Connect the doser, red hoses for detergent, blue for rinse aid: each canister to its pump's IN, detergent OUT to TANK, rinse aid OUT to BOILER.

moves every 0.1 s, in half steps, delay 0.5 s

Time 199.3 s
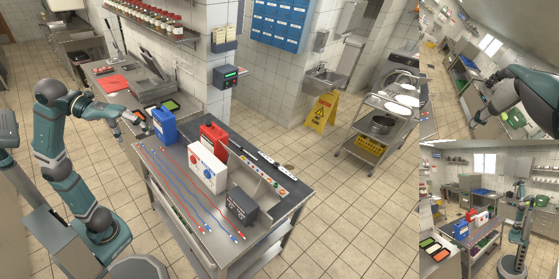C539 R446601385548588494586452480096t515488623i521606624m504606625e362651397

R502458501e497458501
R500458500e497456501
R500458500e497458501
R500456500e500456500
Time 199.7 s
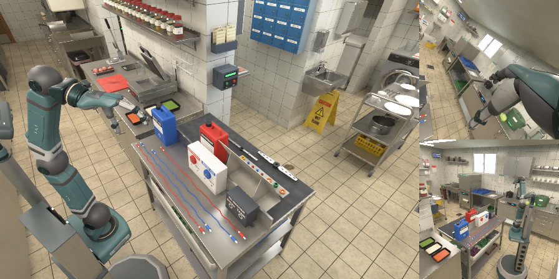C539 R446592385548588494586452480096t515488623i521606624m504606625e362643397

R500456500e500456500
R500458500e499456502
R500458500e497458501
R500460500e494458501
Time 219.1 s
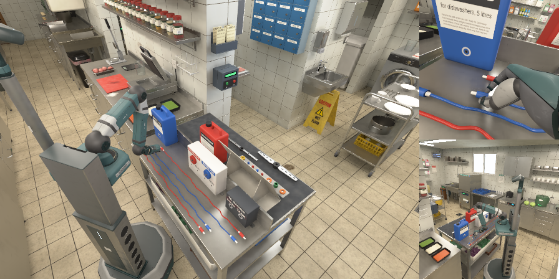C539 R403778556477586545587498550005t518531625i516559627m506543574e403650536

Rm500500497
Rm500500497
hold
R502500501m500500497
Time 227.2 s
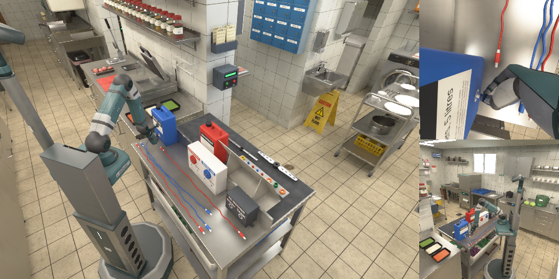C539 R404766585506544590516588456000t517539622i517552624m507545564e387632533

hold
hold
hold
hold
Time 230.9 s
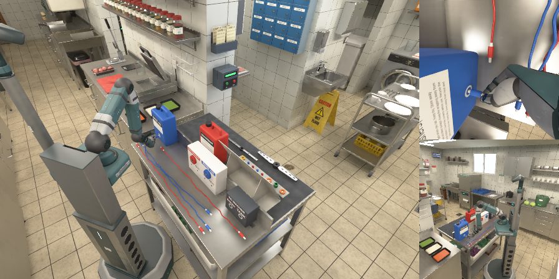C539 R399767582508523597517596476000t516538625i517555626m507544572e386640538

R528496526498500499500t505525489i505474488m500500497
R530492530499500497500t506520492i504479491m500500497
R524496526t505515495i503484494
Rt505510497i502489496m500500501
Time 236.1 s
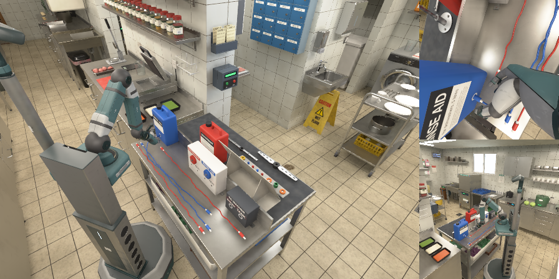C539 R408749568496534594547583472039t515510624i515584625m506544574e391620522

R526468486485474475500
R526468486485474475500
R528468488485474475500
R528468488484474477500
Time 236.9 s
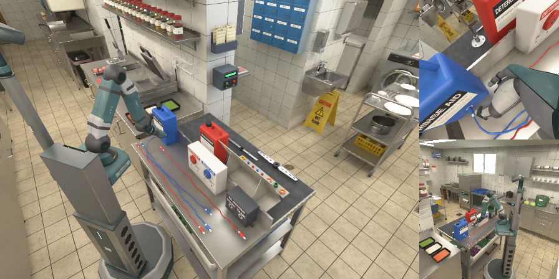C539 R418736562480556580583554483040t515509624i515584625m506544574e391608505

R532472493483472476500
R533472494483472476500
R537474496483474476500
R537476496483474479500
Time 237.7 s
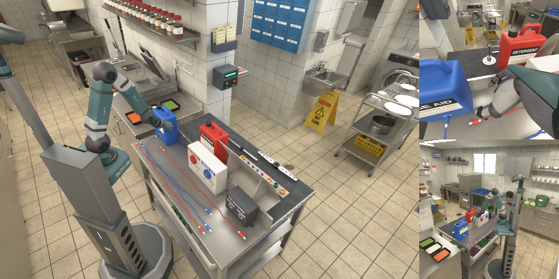C539 R430724557478581555597521509040t515509624i515584625m506544574e387600491

R545480502481474478500
R545482502483474479500
R545482502483474479500
R545482504481474478500
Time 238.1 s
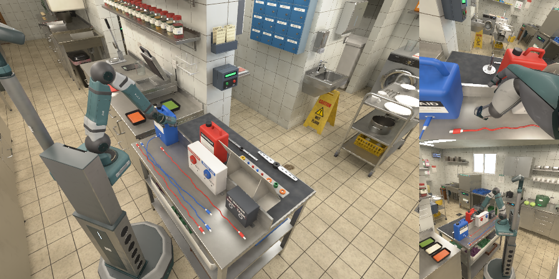C539 R438719556482590540596507526040t515509624i515584625m506544574e387599487

R547484506483474476500
R550484505483474476500
R552484506481474478500
R550486508481474478500
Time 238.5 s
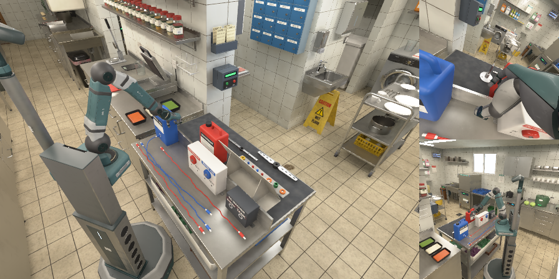C539 R447715555491596525590497544040t515509624i515584625m506544574e388599487

R550488508481474478500
R553488507481474478500
R555490509481474478500
R556490510483474476500
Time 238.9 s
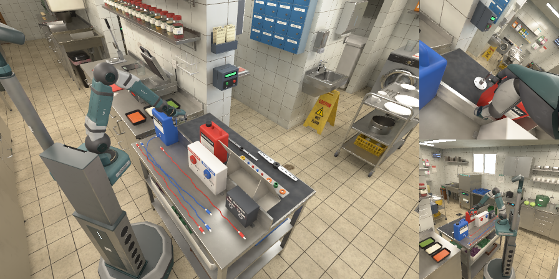C539 R458712556504599512578490561040t515509624i515584625m506544574e390600487

R556490510483474476500
R555490509481476478500
R552492509481476478500
R552492509481476478500
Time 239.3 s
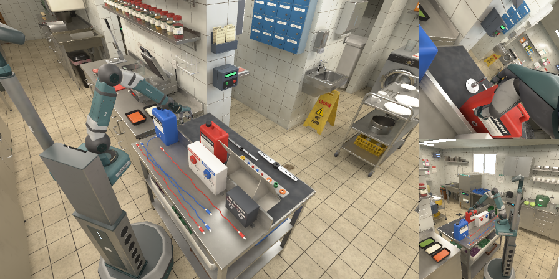C539 R469709557518598500563488577040t515509624i515584625m506544574e394602489

R548492508482480480500
R542492507485482483500
R533494505489486485500
R525496503491488489500
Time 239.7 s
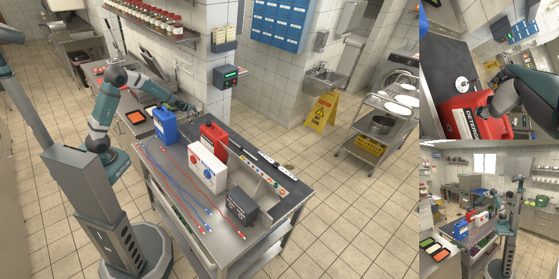C539 R481707559535593491546491588040t515509624i515584625m506544574e399605492

R514498500495494494500
hold
hold
hold
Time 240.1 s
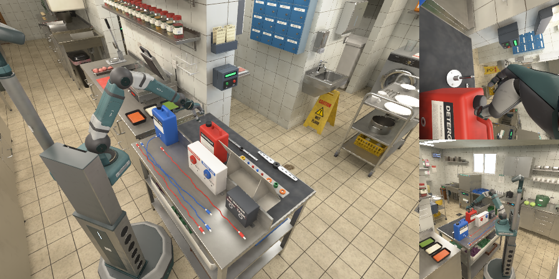C539 R491705560549586486531497595040t515509624i515584625m506544574e403608494

hold
R513518499500502500500t500501500
R525536495t500508500i500493500m500500499
R529544493500504500500t500501500i500499500m500499500
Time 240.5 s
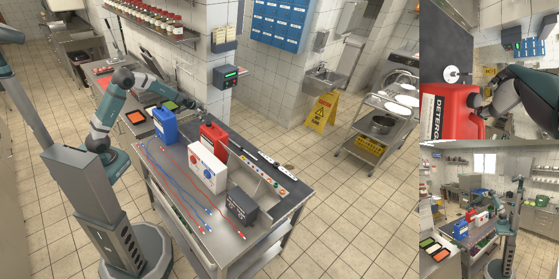C539 R495705561555583485526500597040t515509624i515584625m506544574e405609495

R526538494500504500500t500511499i501490499m500500499
R521528495t500498500i500502500m500500501
R513524495500502500500
R508514496
hold
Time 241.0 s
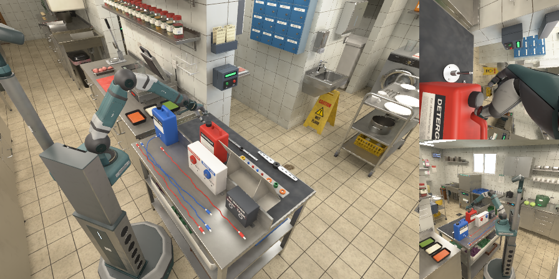C539 R497708560554582485527500596038t515511624i515583626m506544574e408611496

hold
hold
hold
R502500501
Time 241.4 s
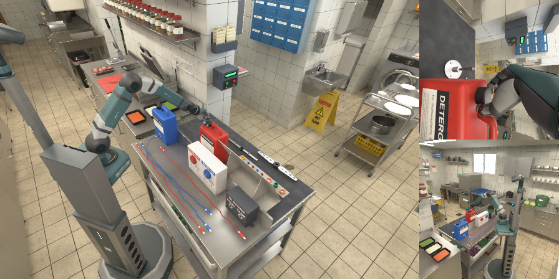C539 R502715559554583483529500596033t515514624i515580625m506544574e412615498

hold
hold
R499500502
hold
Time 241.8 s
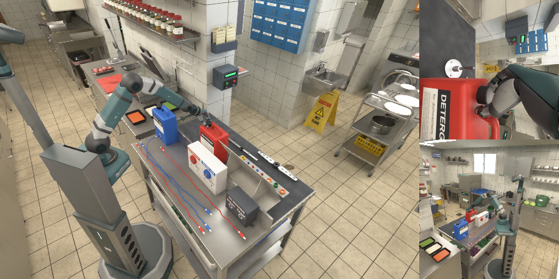C539 R502715559554583483530500596036t515512624i515582626m506544575e412615498

hold
Rt500505500i500495500
hold
Rt500505500i500495500
Rt500504500i500495500
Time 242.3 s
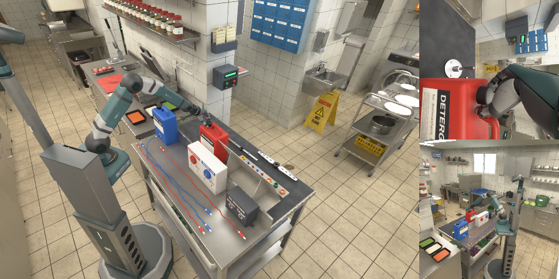C539 R502715559554583483529500596036t515512624i515582626m506544575e413615498

Rt500504500i500495500
Ri500494500
Rt500499500i500494500
Ri500494500
Ri500494500
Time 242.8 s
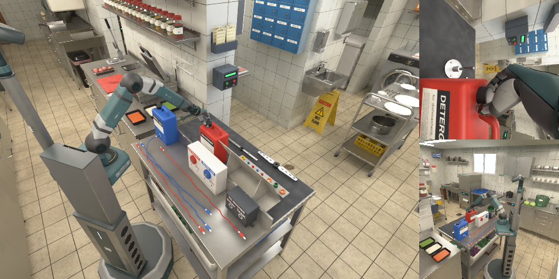C539 R502715559554583483529500596029t515516624i515577626m506544575e413615499

Rt501517497i502484496m500500498
Rt502529493i504474491m500500497
Rt501524495i503479493
Rt502525494i503476492m500500497
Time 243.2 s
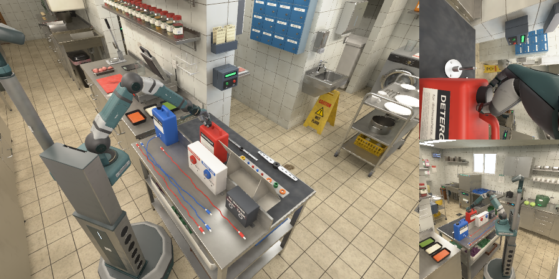C539 R502715559554583483529500596026t515516624i515571626m506544575e412615498

Rt502530492i504472489m500500497
Rt503533490i505469487m500500497
Rm500500497
Rt503537487i505464483m500500497
R500498500t505542485i508461481m500500497
Rt505544483i508459479m500500497
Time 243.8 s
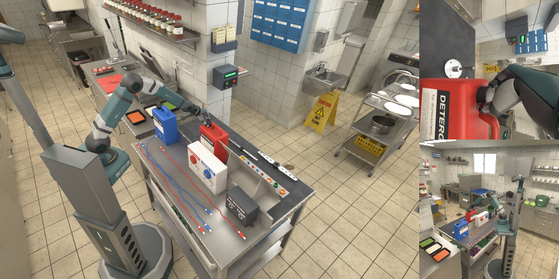C539 R502715559554583483530500596022t515519624i515568626m506544572e413615499

Rt506546480i509457476m500500497
Rt506547479i509456475
R501500498m500501498
R502500497
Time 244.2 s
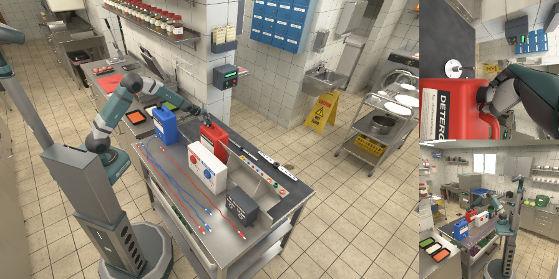C539 R502716559554583483529500596021t515519624i515568625m507544567e413615499

R503502495500502500500
R507502493
R510502490500502500500
R513502487500502500500t505544481i509453475
R515502486
R513502487500502500500
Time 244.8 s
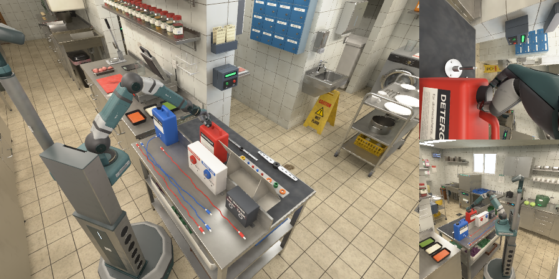C539 R502716559554583483530500596021t516521624i515569625m507545563e413615498

hold
R513502487t503541482i509451474
hold
R512504486t502538483i509449473
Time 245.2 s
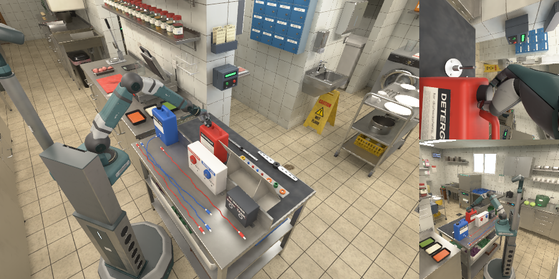C539 R503715558554583483530500595020t516523624i515571625m507545563e413615498

R510508485502504501500
R512508482
R515510479500504500500
R516510477t503538482i508448476
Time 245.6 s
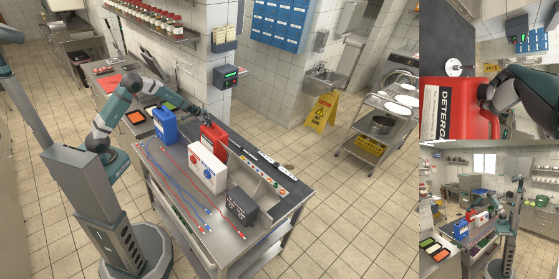C539 R503715558554582482530501595018t517526623i515574625m507545563e413615498

R514510476
R513510477
hold
hold
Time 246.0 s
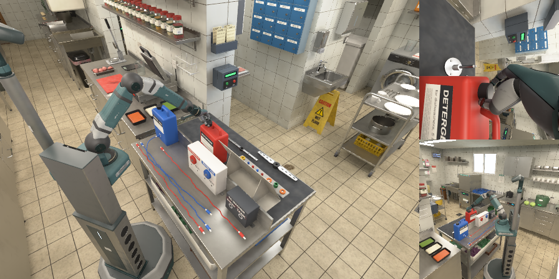C539 R503716557554583482531500595017t517529623i515577625m507545563e413615498

R514510483
hold
R510506490
R503502499500498500500
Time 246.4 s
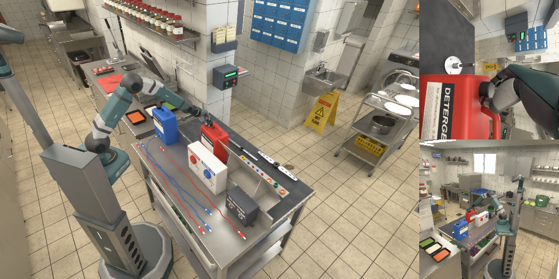C539 R504716556554582482532500595015t518533622i515581625m507545563e413615497

R499496504501498503500
R498490506501502506500
R498484506503504507500
R498480506503504507500
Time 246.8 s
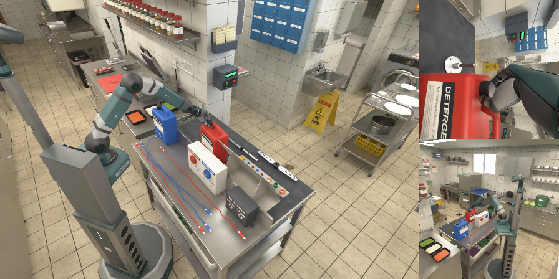C539 R504716556554582482532500595014t518534621i515582625m507545563e413615497

R498478503502504504500t503535481
R496480502
hold
hold
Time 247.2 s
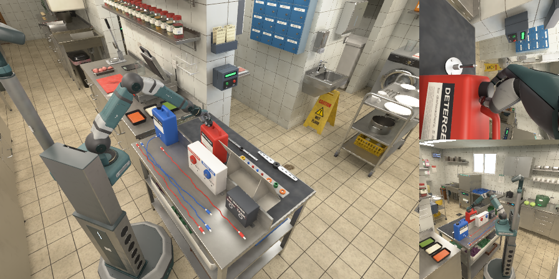C539 R503715557552584482532500595015t518532622i515580625m507545563e413615498

R496480499
hold
R498480496
R499480497504504501500
